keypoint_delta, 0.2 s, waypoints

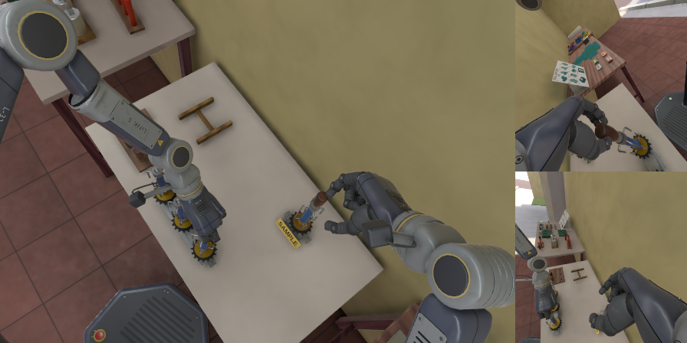R 177 555 173, -43 90 5, 12 0 99, 24, tips 15 20 124, 15 74 125, 7 43 74, -10 40 66, -22 39 60. L -44 883 214, 1 100 0, -62 0 79, 22, tips 16 -28 124, 24 -65 125, 5 -66 126, -10 -42 56, -22 -42 51. Base. Camera 1946, 9 92 38, 99 -10 0

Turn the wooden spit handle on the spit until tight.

R499500501500500494501500503t500500500i500499500m500500500r500500500l500500499 L499501499520499494481499506t500483495i498508498m500510496r500498499l500500500 B500500500
